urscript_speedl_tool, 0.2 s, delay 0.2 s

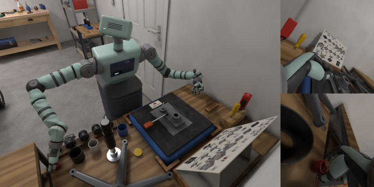R -491 797 375, -34 94 -2, 7 0 -100, 48, tips 13 9 104, 18 69 106, 3 69 105. L 349 652 797, -78 9 -62, -63 -1 78, 0, tips 11 -33 103, 18 -40 105, 3 -41 105. Base. Camera 839, -2 64 77, 100 3 0

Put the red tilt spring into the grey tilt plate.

speedl(in_tool([0.000, 0.000, 0.000, 0.01, 0.01, 0.00]), a=5) # right
rq_move(105) # right
set_thumb([0.000, 0.000, 0.000]) # right
set_index([0.000, 0.000, 0.000]) # right
set_middle([0.000, 0.000, 0.000]) # right
speedl(in_tool([0.000, 0.000, 0.000, 0.00, 0.00, 0.00]), a=5) # left
rq_move(255) # left
set_thumb([0.000, 0.000, 0.000]) # left
set_index([0.000, 0.000, 0.000]) # left
set_middle([0.000, 0.000, 0.000]) # left
set_base([0.000, 0.000, 0.00])
